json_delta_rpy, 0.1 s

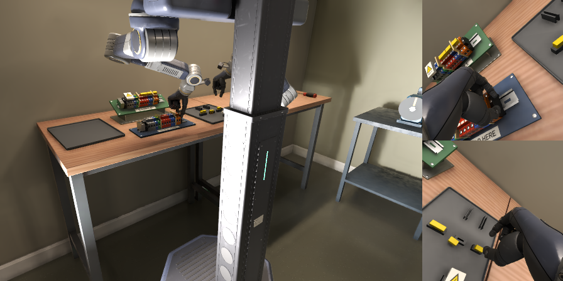R 456 -371 927, 4 1 -100, 100 4 4, 11, tips 15 28 124, 15 65 125, 6 43 74, -10 40 66, -21 39 60. L 415 -87 870, 3 5 -100, -100 0 -3, 8, tips 12 -30 123, 17 -60 125, 7 -45 63, -10 -43 56, -22 -42 51. Base. Camera -579 570 1235, 70 -60 -39, -65 -76 3

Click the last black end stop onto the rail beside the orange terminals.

{"left": {"grip": 0.00, "thumb": {"thumb_x": 0.1, "thumb_y": 1.8, "thumb_z": 1.1}, "index": {"index_x": 0.0, "index_y": -2.5, "index_z": 1.0}}}
